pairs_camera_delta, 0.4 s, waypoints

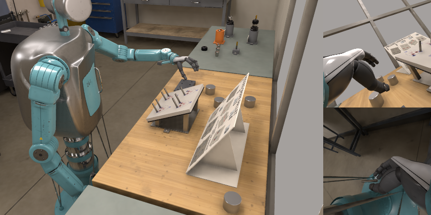R -305 395 1388, -23 -20 95, 79 53 30, 26, tips 15 26 124, 21 67 125, 4 67 125. L 159 -189 1462, 44 87 -22, -55 46 70, 72, tips 15 -3 124, 21 -90 126, 4 -90 125. Base. Camera 1620, -3 -84 -53

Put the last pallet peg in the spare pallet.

R: position x=+0 y=-2 z=+3 rotation rx=+0.1 ry=+0.0 rz=+0.6 grip=-1 thumb thumb_x=+0 thumb_y=+3 thumb_z=+0 index index_x=+0 index_y=-2 index_z=+0 middle middle_x=+0 middle_y=-2 middle_z=+0 | L: position x=+0 y=+0 z=+0 thumb thumb_x=+0 thumb_y=+0 thumb_z=+0 index index_x=+0 index_y=+0 index_z=+0 middle middle_x=+0 middle_y=+0 middle_z=+0 | base forward=+0 left=+0 turn_left=+0.0
